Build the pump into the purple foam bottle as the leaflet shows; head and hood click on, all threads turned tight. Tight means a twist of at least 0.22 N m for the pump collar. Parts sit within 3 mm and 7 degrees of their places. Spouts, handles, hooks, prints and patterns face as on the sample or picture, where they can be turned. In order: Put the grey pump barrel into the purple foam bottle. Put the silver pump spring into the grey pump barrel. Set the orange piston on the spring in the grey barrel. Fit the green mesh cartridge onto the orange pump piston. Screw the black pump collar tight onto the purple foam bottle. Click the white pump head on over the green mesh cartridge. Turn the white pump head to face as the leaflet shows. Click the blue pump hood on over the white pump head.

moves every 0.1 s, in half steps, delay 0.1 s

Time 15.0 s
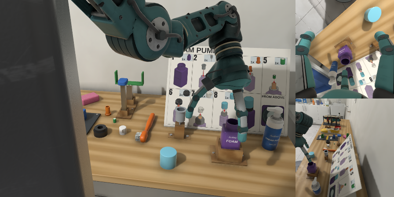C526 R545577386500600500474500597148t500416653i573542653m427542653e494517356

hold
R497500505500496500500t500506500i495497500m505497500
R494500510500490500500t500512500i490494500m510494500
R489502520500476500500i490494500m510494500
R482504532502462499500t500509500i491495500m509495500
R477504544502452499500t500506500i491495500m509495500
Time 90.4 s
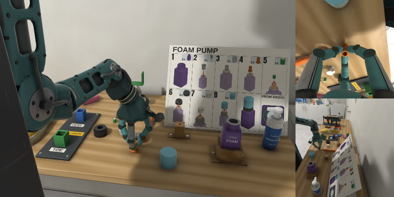C526 R487610405500600500408500460013t500485652i513507652m487507652e447540338

R501476499t500514493i482490489m517490489
R516466499500502500500
R531462498
R548462499500504500500
R561466495499506499500
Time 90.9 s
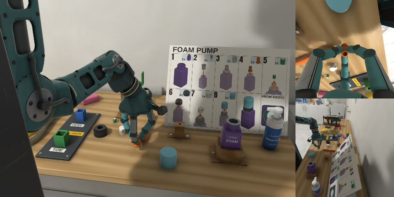C526 R490603405500600500408500461012t500486652i513507652m487507652e447540338

R577464494499506499500
R588460494499506499500
R595454493500508497500
R596452492500510497500
R596450492499510499500
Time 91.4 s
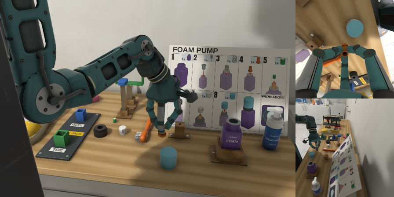C526 R511593403501600500406500467012t500486652i513507652m487507652e451541348

R595450493499510499500
R595450493499510499500
R598452493500512497500
R599456492500510497500
R598464493499508499500
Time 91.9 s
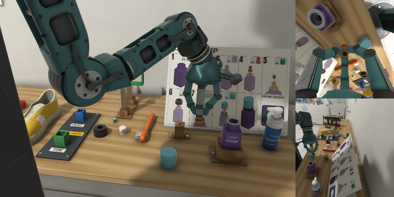C526 R537580401501600500403501476012t500486652i513507652m487507652e467538359

R588478494499508499500
R571492494500506497500
R544508497
R518518499500502500500
hold
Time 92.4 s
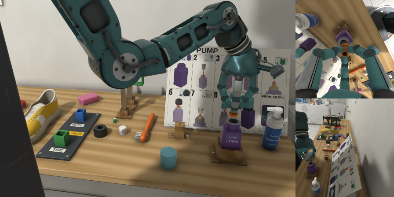C526 R558575400502600499402502482012t500486652i513507652m487507652e483533365

R499504499
hold
hold
R501506501501500501500
R503512500501502504500
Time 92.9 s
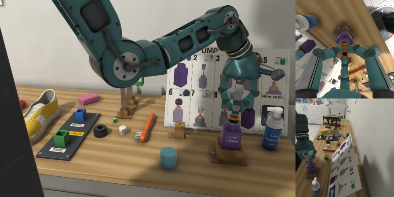C526 R558577399502600499402502483012t500486652i513507652m487507652e483532365

R503512500503514503500
R500508500501528501500
R499506501500546500500
R499504501500562500500
R499504501500570500500
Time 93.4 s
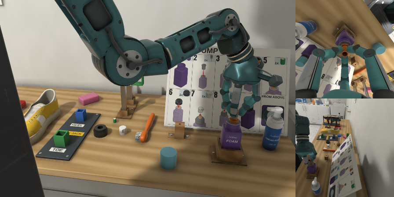C526 R558580400500600500400500503012t500486652i513507652m487507651e484531367

R500504500497568500500
R500506500497556500500
R500508500500540500500
R499506499500520500500
hold
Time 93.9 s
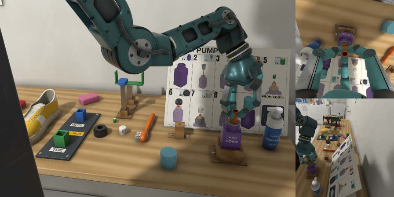C526 R558580400501600500416501553012t500486652i513507652m487507651e488528372

R499502501i482489488m517490490
R499502501501500501500
hold
R500502500500500500500
hold
hold
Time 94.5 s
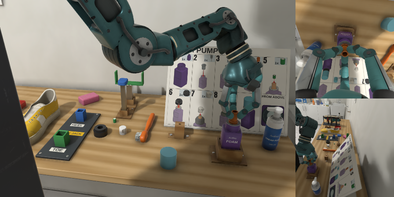C526 R558581399500600500417500556012t500486652i512507652m487507652e489528373

hold
R500504500t500516492i479487486m520489488
R500510500t500519490i476485483m523487485
R500514500t500519489i475485482m524486484
R500514500i475485482
R500514500i475485482
R500514500
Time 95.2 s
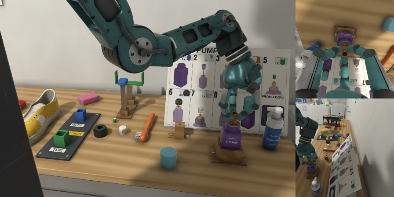C526 R558582400500600500417500556012t500486651i512507652m488507651e488528373

R500512500
hold
hold
hold
hold
